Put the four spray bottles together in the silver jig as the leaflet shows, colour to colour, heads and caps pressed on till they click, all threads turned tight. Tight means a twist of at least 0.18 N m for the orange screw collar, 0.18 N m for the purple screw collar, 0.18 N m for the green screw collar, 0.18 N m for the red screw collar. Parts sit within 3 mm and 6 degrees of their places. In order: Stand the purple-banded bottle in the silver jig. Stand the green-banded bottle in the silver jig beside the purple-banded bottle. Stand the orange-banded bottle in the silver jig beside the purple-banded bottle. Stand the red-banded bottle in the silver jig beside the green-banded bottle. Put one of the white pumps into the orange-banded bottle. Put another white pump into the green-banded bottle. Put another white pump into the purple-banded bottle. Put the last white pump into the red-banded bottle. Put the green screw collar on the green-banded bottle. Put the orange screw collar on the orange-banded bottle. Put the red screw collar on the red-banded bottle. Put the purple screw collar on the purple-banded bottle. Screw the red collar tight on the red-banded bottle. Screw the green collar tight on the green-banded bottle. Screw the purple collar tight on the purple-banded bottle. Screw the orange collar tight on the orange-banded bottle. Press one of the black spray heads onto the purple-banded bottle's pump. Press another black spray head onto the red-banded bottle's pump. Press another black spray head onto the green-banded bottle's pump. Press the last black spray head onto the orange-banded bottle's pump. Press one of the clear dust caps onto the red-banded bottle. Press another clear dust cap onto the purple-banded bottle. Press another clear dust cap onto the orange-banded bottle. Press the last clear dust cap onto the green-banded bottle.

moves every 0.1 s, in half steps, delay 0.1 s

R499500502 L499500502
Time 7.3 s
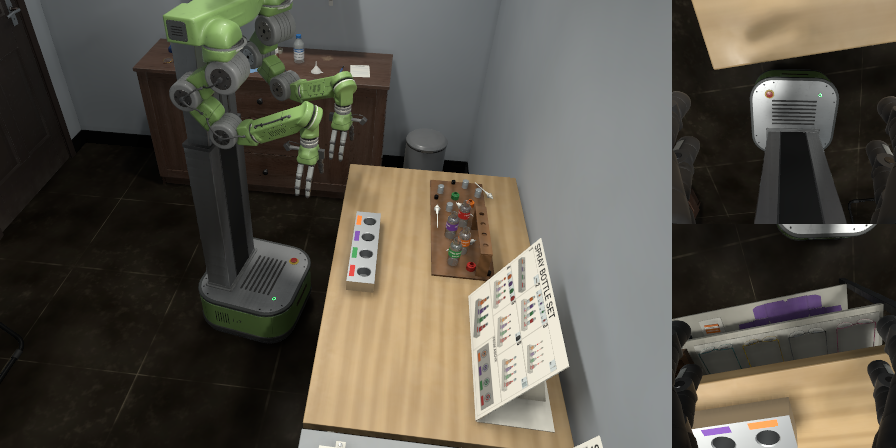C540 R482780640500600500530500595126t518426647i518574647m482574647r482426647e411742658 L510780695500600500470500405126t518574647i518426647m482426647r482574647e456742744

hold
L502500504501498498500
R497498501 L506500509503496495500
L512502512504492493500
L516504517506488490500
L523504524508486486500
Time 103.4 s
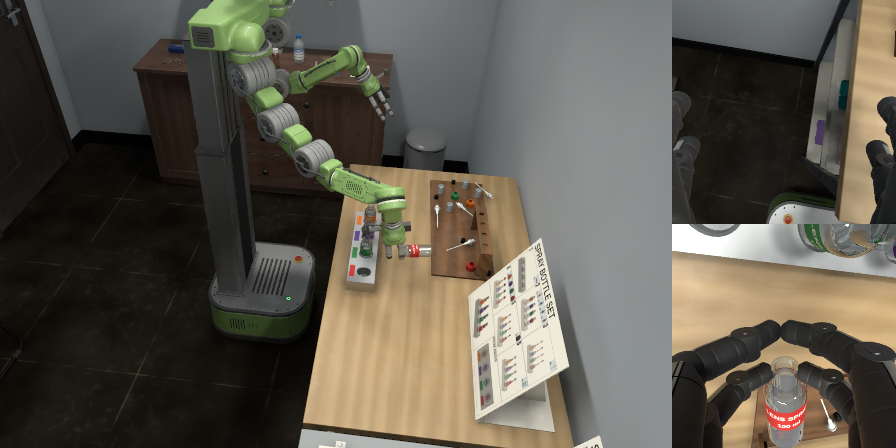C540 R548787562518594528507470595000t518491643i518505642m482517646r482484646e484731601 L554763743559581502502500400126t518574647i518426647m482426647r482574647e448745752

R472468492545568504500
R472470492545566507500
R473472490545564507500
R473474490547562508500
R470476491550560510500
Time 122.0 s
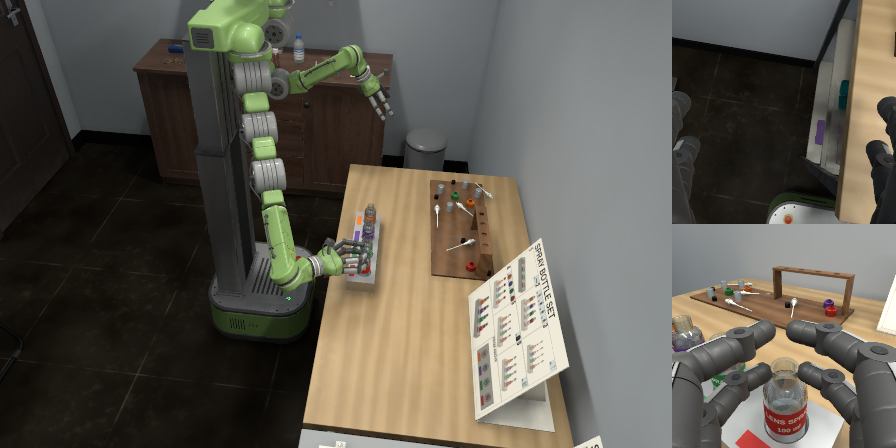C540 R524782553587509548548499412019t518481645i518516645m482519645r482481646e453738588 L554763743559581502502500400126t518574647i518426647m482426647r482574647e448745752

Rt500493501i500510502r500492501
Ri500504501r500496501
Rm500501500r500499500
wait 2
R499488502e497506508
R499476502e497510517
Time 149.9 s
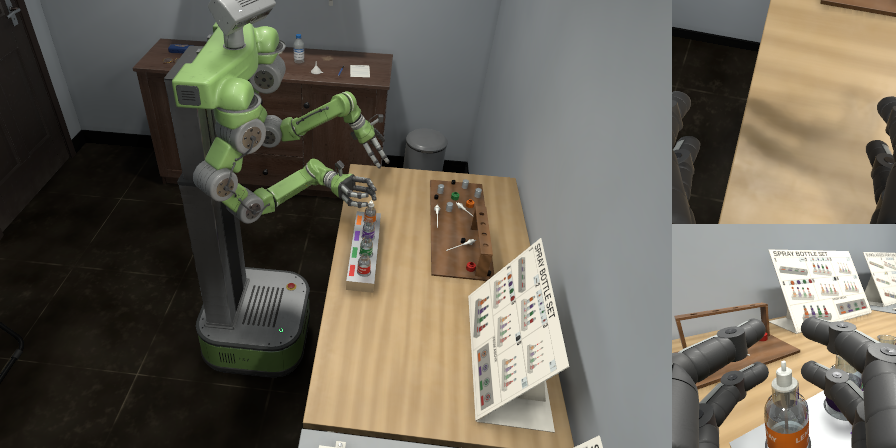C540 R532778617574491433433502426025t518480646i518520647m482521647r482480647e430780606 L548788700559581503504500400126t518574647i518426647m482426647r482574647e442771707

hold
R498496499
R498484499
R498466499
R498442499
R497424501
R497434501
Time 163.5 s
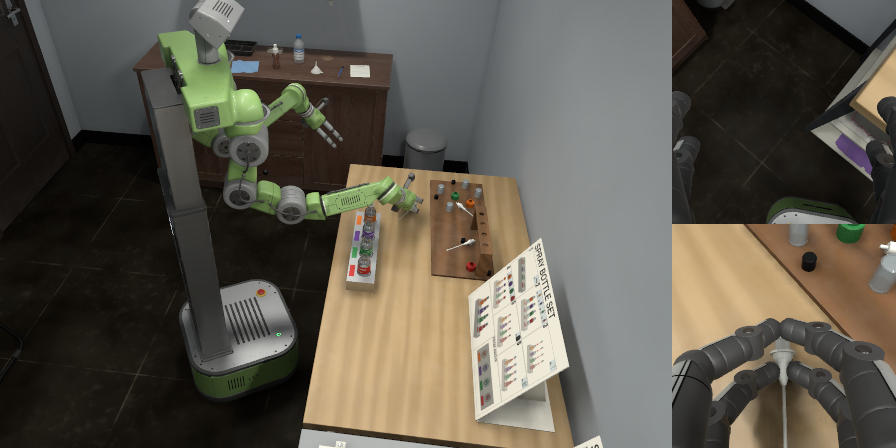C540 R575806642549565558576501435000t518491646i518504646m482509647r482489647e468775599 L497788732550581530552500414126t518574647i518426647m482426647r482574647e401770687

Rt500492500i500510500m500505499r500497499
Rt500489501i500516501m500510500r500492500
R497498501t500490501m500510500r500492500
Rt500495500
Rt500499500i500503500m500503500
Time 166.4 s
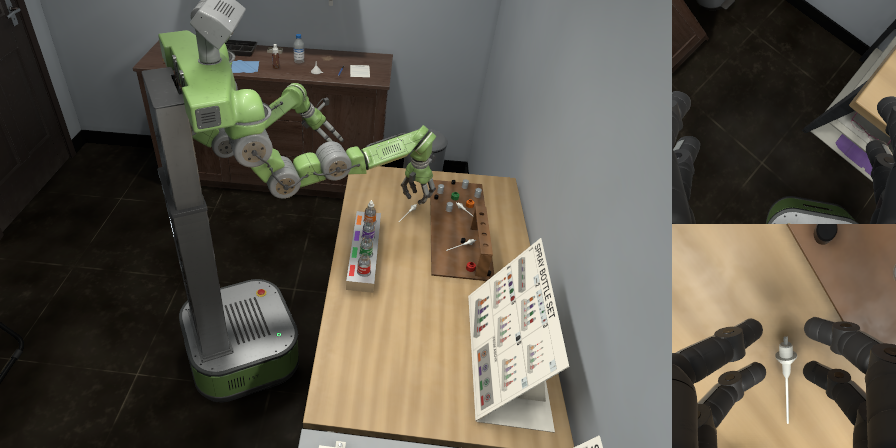C540 R579800648502600504577502437029t518478647i518522647m482522647r482478647e506737620 L497788732550581531552500414126t518574647i518426647m482426647r482574647e400770687

hold
hold
hold
R504512500
R506526501
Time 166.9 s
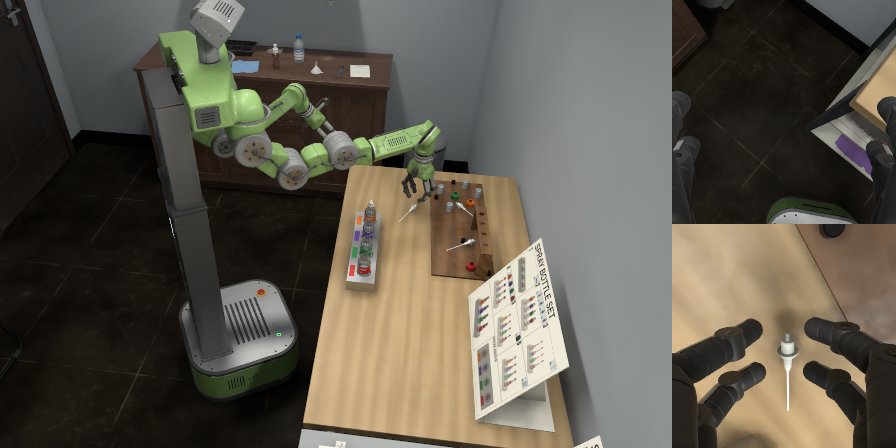C540 R579800649500600500578501437029t518478647i518522647m482522647r482478647e507737621 L497788732550581531552500414126t518574647i518426647m482426647r482574647e400770687

R503530502500500500500
R499528502
R498522499
R497518498
hold
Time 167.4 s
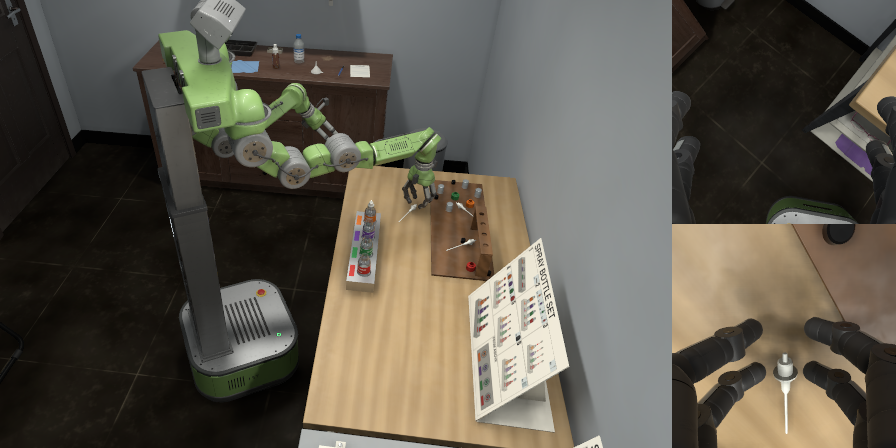C540 R580808649499600500578501437029t518478647i518522647m482522647r482478647e508740622 L497788732550581530552500414126t518574647i518426647m482426647r482574647e400770687

hold
hold
Rt500503500i500497500m500497500r500503500
Rt500505500i500495500m500495500r500505500
Rt500505500i500495500m500495500r500505500
Rt500505500i500495500m500495500r500505500
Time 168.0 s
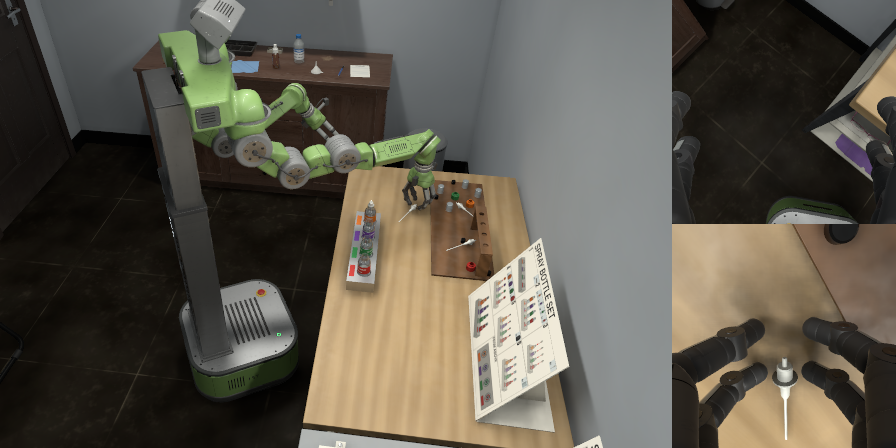C540 R580809649499600500578501437024t518480647i518520647m482520647r482480647e508740622 L497788732550581530552500414126t518574647i518426647m482426647r482574647e401770687

Rt500505500i500495500m500495500r500505500
Rt500505500i500495500m500495500r500505500
Rt500505500i500495500m500494500r500505500
Rt500505500i500495500m500494500r500505500
Rt500505500i500495500m500499500r500501500
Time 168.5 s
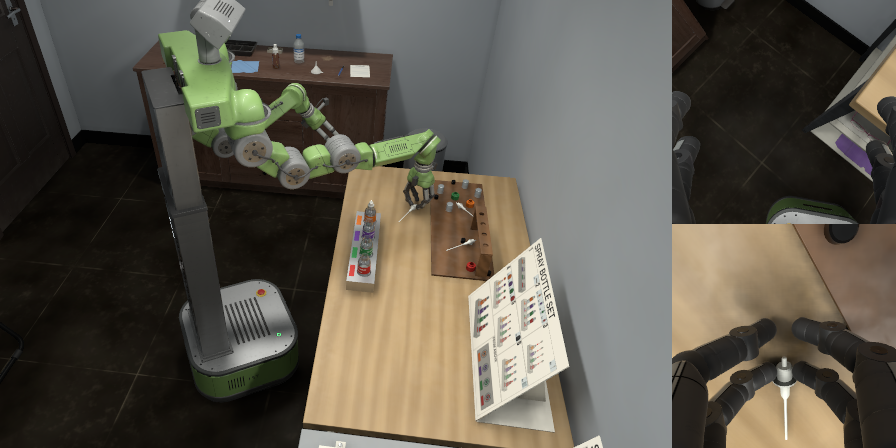C540 R580809649499600500578501437007t518489647i518512647m482513647r482487647e508740622 L497788732550581530552500414126t518574647i518426647m482426647r482574647e401770687

Rt500505500i500495500m500500499
Rt500505500i500495500
Rt500501499i500498499m500495498r500505498
Rt500503497i500493496m500489496r500510496
Rt500503498i500494497m500491497r500509497
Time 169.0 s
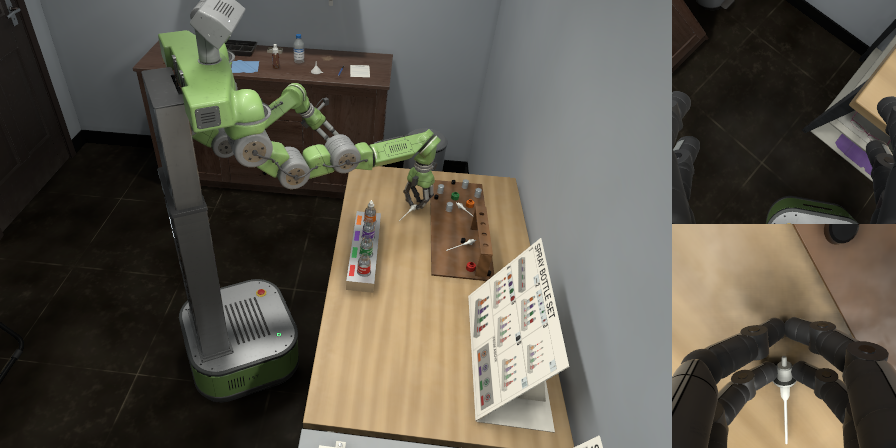C540 R580809649499600500578501437000t518494646i518508647m482512647r482488647e508740622 L497788732550581530552500414126t518574647i518426647m482426647r482574647e401770687

Rt500502499i500496498m500493498r500507498
hold
hold
hold
R498484499e500498500
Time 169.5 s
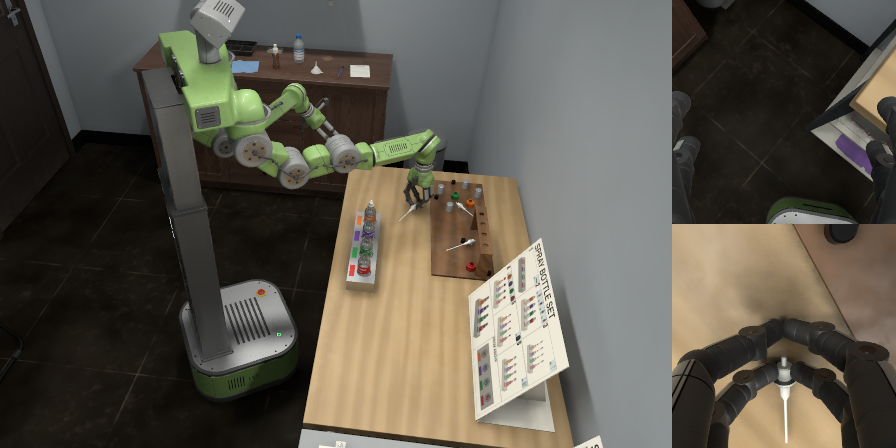C540 R580809649499600500578501437000t518494646i518507646m482512647r482488647e508740622 L497788732550581530552500414126t518574647i518426647m482426647r482574647e400770687

R496466500e498500499
R487444502e493504500 Le503500502
R476430501e486498500
R459426498497494501500e475488499 Le500496500
R449436492493484503500
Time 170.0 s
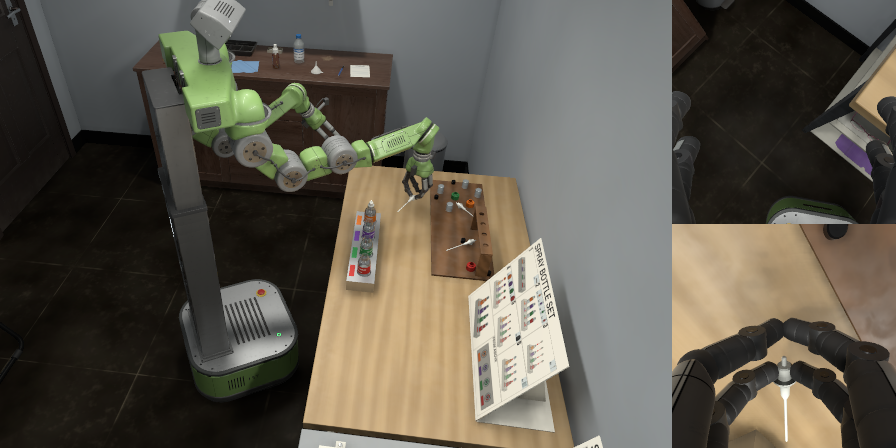C540 R575794649500600500579500438000t518494646i518507646m482512647r482488647e503740621 L497788732550581530552500414126t518574647i518426647m482426647r482574647e400770687

R460462477485462502500
R479486461477442502500
R491498450474432505500
R496502446471426505500
R493502446471426505500
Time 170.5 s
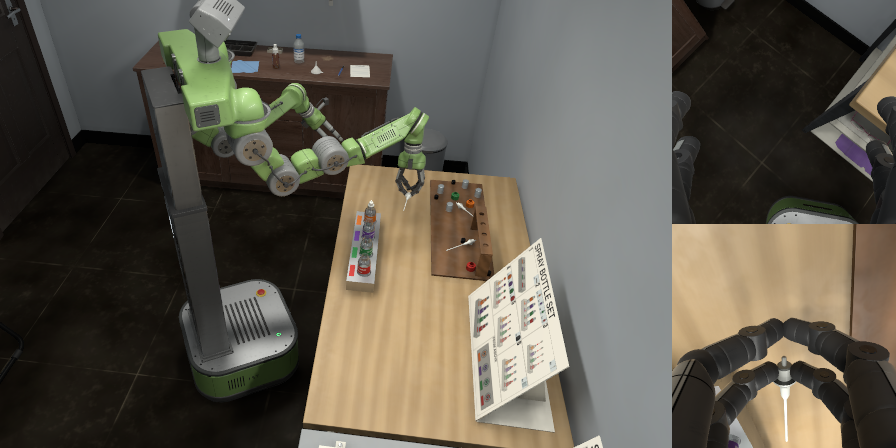C540 R570789638504598481599494487000t518494646i518507646m482512647r482488647e498743621 L497788732550581530552500414126t518574647i518426647m482426647r482574647e400770687

R490500444470428507500
R489496446468430511500
R488494448467430515500
R488492448467432519500
R486490447465434523500
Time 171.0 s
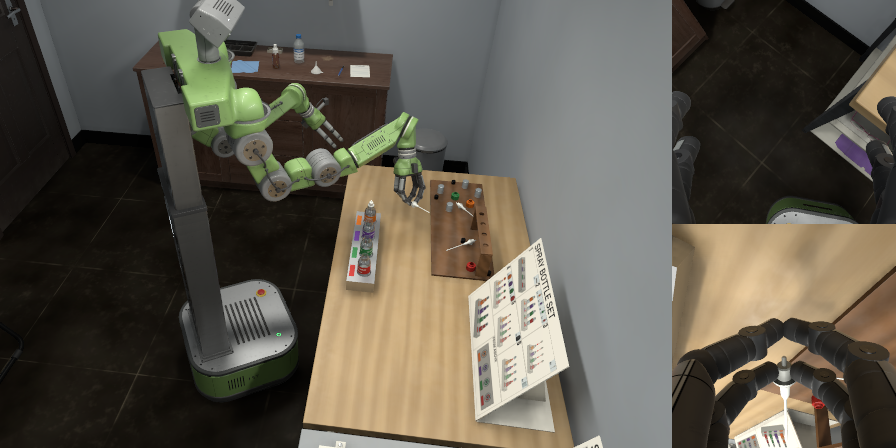C540 R568788623513590459585511552000t518494646i518507646m482512647r482488647e492754619 L497788732550581530552500414126t518574647i518426647m482426647r482574647e400770687

R483486447463436526500
R479484447460438530500
R478480449459440531500
R475480449460442534500
R475476449460446539500
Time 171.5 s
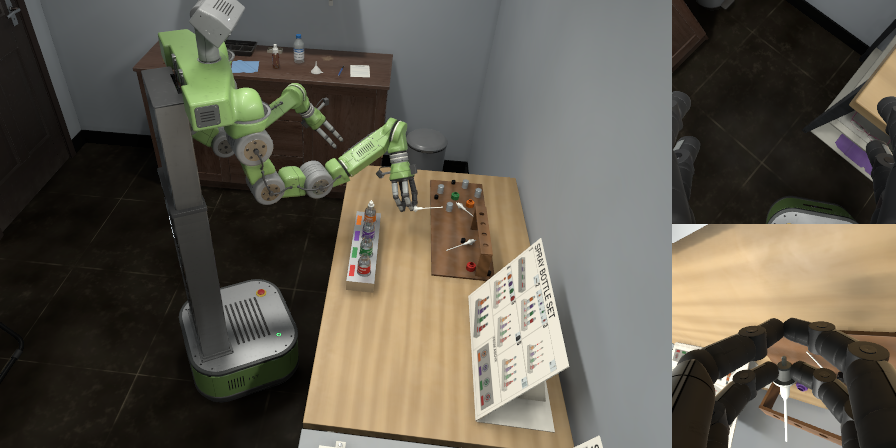C540 R563783608520576439536553577000t518494646i518507646m482512647r482488647e485765617 L497788732550581530552500414126t518574647i518426647m482426647r482574647e400770687

R472474450459448543500
R468472452457452546500
R466472453456454548500
R465468455457458551500
R464466456455462554500
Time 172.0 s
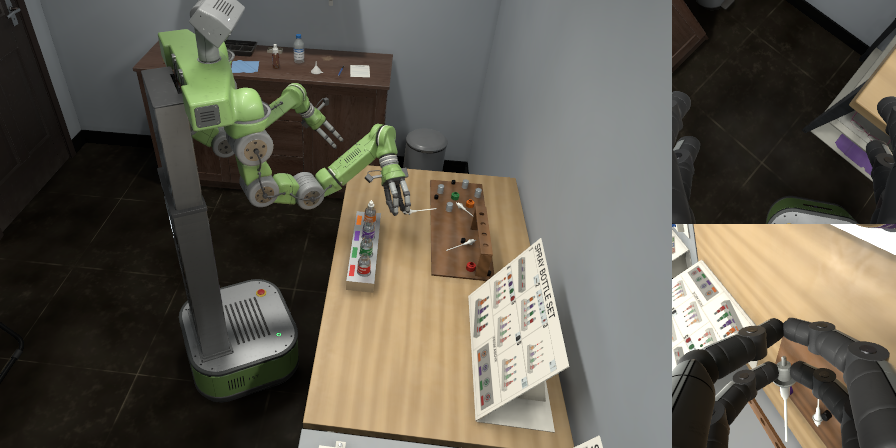C540 R554775595522559422473581553000t518494646i518507646m482512647r482488647e478773614 L497788732550581530552500414126t518574647i518426647m482426647r482574647e401770687

R461464457455466557500
R459464460457468558500
R455462463459472559500
R452462463458476564500
R451460465459482566500
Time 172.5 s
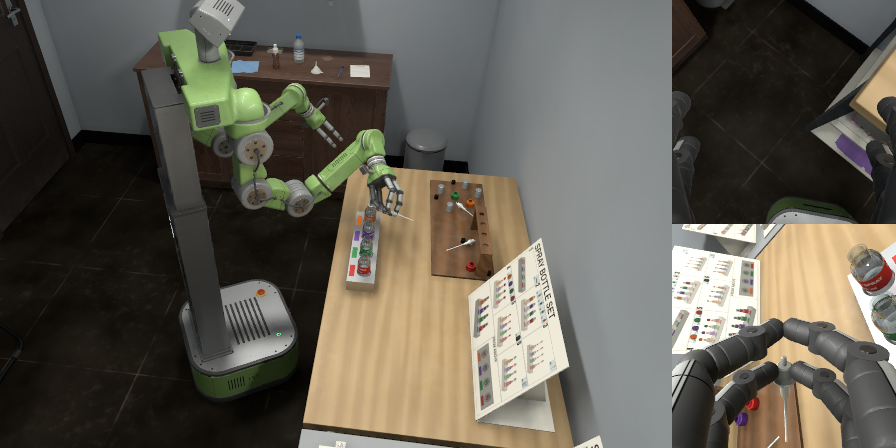C540 R543764584521537409422562508000t518494646i518507646m482512647r482488647e469778611 L497788732550581530552500414126t518574647i518426647m482426647r482574647e401770687

R452460468460484565500
R455464470462486561500
R457468474465490553500
R464472478471492543500
R471478482479494534500
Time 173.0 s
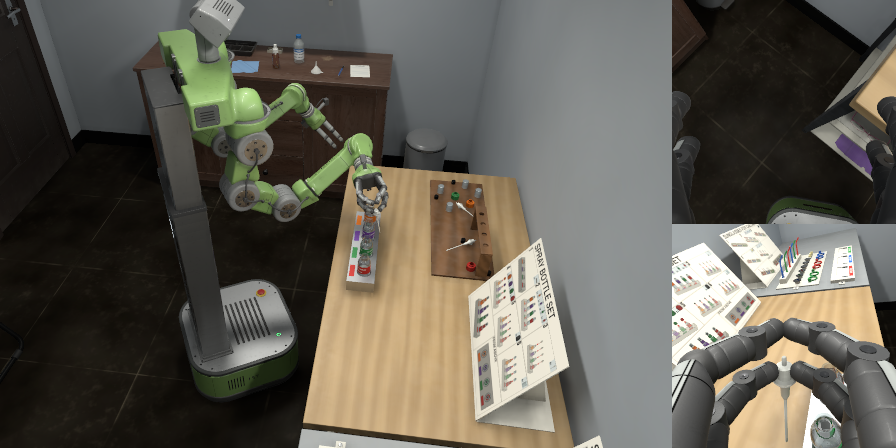C540 R531754576518516403402512484000t518494646i518507646m482512647r482488647e459779606 L497788732550581530552500414126t518574647i518426647m482426647r482574647e401770687

R481486488485496524500
R488492493489498514500
hold
hold
R498498499500500500500
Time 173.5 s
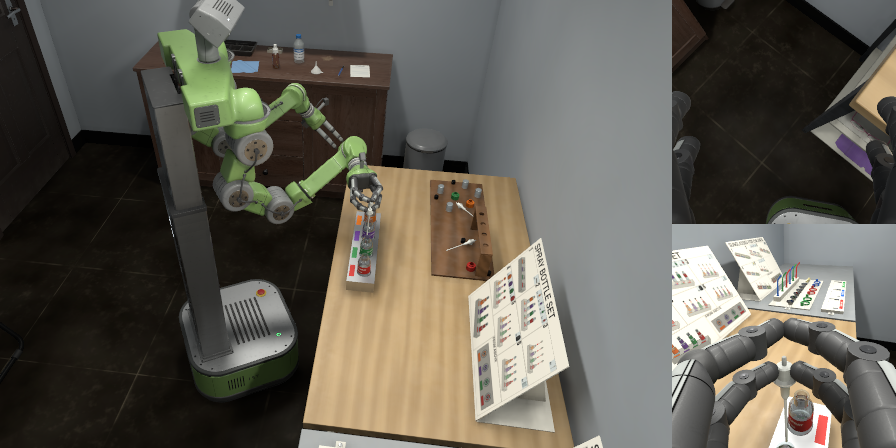C540 R529752574518511402402499482000t518494646i518507646m482512647r482488647e455779604 L497788732550581530552500414126t518574647i518426647m482426647r482574647e401770687

hold
hold
R496508507498500499500
R496518514496500495500
R496534510
R498546503498500499500
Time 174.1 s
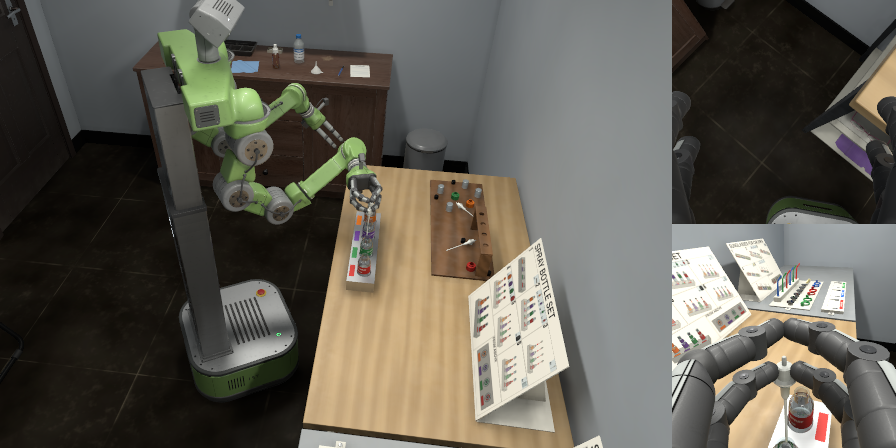C540 R528754576518509402402500482000t518494646i518507646m482512647r482488647e455779604 L497788732550581530552500414126t518574647i518426647m482426647r482574647e401770687

R497552501
R497554498
R497556498
R498554499
R499548502
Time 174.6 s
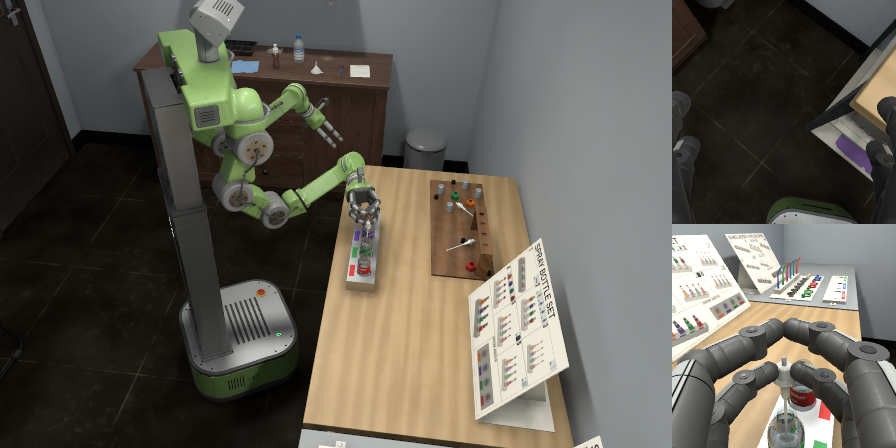C540 R528770576518508402402500482000t518494646i518507646m482512647r482488647e451784602 L497788732550581530552500414126t518574647i518426647m482426647r482574647e401770687

R497538501
R498528499
R498518499
R498508499t500498500i500501499m500497498r500503498
Rt500491500i500508500m500504499r500496499
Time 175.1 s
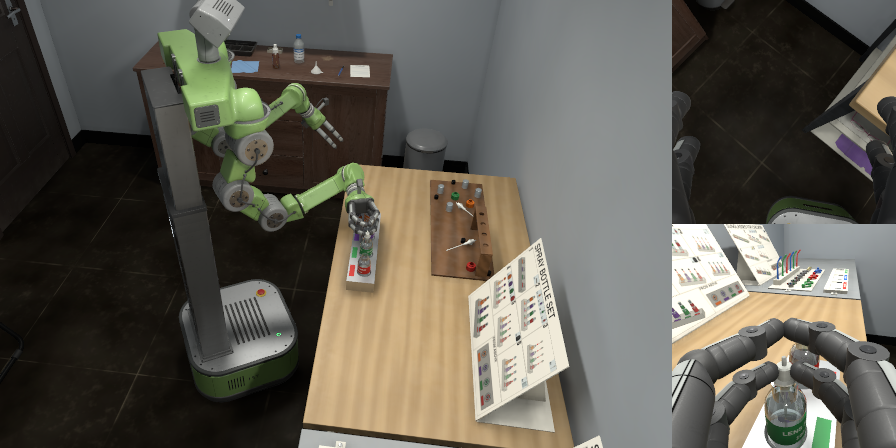C540 R528778576518508402402500482000t518494646i518507646m482512647r482488647e450785602 L497788732550581530552500414126t518574647i518426647m482426647r482574647e401770687

Rt500487501i500513501m500508500r500492500
Rt500489501i500512501m500508500r500492500
hold
hold
hold
